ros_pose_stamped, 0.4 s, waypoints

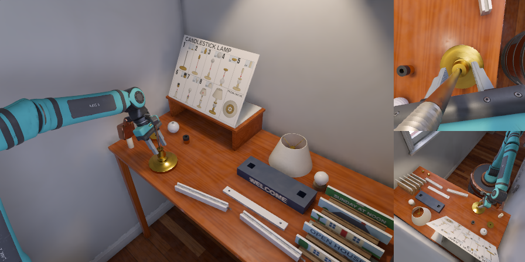R 699 2 91, 7 -39 -92, -98 -17 0, 47. Base. Camera 177 -690 816, 58 53 -61, 62 -78 -8
pose: {position: {x: 0.6989, y: 0.0022, z: 0.0915}, orientation: {x: 0.751, y: -0.630, z: 0.152, w: 0.130}}
gripper: {position: 0.0473}
base: {forward: 0.0000, left: 0.0000, turn_left: 0.000}

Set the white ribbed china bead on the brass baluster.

pose: {position: {x: 0.7289, y: 0.0611, z: 0.1172}, orientation: {x: 0.783, y: -0.587, z: 0.163, w: 0.123}}
gripper: {position: 0.0793}
